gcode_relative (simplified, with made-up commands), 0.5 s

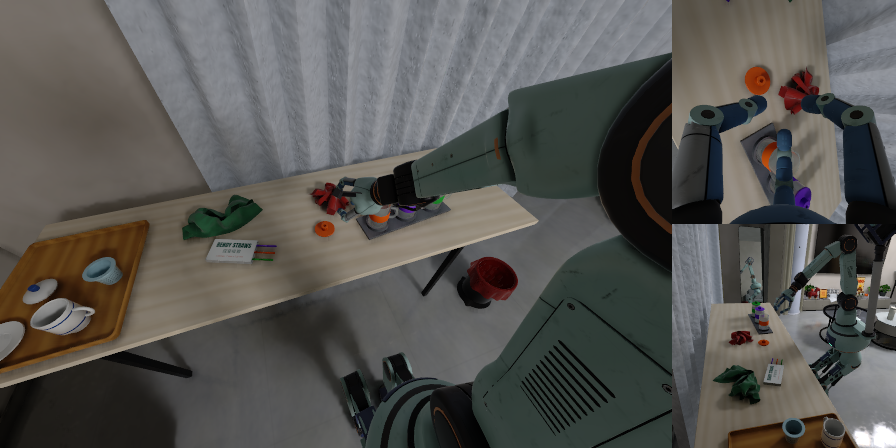R 473 21 1008, 65 29 -70, 68 -64 36, 41, tips 0 -29 146, 25 14 147, -24 15 146. Base. Head -18 50. Camera 50 187 1451, 61 -20 -77, -31 -95 0

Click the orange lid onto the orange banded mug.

G91 G1 X0.0 Y0.0 Z0.0 A0.0 B0.0 C0.0 S41.9
M100 (base) -3.1 23.2 0.2
